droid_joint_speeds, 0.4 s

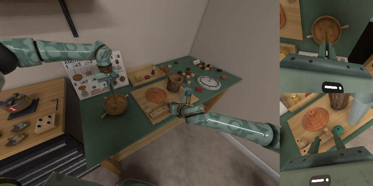R joints 70 42 -90 115 36 -74 -83, 543 -120 100, 75 19 -64, 25 -97 -1, 46. L joints 115 42 -116 90 -104 91 -128, 531 260 188, 0 0 -100, -60 80 0, 8. Torso joints 334. Base. Camera 148 15 554, 71 13 -70, 18 -98 0

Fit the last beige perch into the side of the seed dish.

[-0.05, -0.23, -0.05, -0.51, -0.14, 0.32, -0.15, 0.73, 0.00, 0.00, 0.00, 0.00, 0.00, 0.00, 0.00, 1.00, 0.000, 0.000, 0.000, 0.000]
